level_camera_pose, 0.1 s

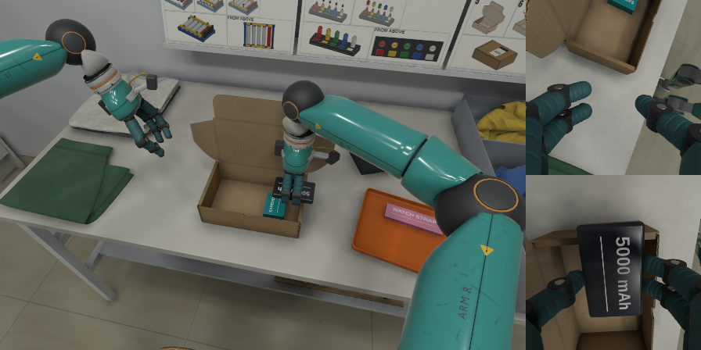R 68 544 432, 0 100 0, -21 0 -98, 51, tips 0 -34 145, 12 34 147, -12 34 146. L -227 448 483, 42 90 -8, 11 -14 -98, 40, tips 0 29 146, 12 -28 147, -12 -28 147. Base. Camera 1477, 0 76 65, 100 1 0
R517636358500600500479500402051t500500500i500500500m500500500 L443612371542590492511486402040t500500500i500500500m500500500 B500500500

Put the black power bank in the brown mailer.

R504637363500600500480500402036t500514497i500489498m500489498
